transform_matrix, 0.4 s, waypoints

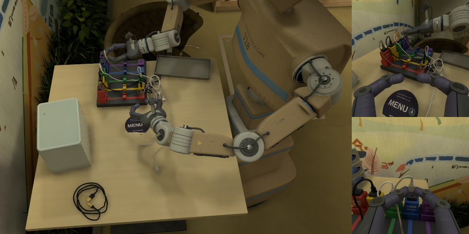R 609 -302 138, 95 -22 -23, -22 -98 1, 4, tips 0 -9 145, 0 11 145. L 538 -31 123, 14 -94 -31, -99 -15 1, 22, tips 0 20 130, 0 -19 130. Base. Camera 685 730 1124, -20 -53 -82, -94 34 1
right matrix: 0.224 -0.220 0.949 0.609 -0.040 -0.975 -0.217 -0.302 0.974 0.010 -0.227 0.138; gripper: 0.004; thumb: 0.000 -0.009 0.145; index: 0.000 0.011 0.145
left matrix: 0.053 -0.988 0.145 0.538 -0.304 -0.154 -0.940 -0.031 0.951 0.006 -0.309 0.123; gripper: 0.022; thumb: 0.000 0.020 0.130; index: 0.000 -0.019 0.130
base: 0.000 0.000 0.000

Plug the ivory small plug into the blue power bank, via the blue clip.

right matrix: 0.187 0.003 0.982 0.581 0.167 -0.986 -0.029 -0.279 0.968 0.169 -0.185 0.139; gripper: 0.000; thumb: 0.000 0.027 0.119; index: 0.000 -0.038 0.103
left matrix: 0.054 -0.988 0.145 0.545 -0.305 -0.155 -0.940 -0.065 0.951 0.007 -0.310 0.151
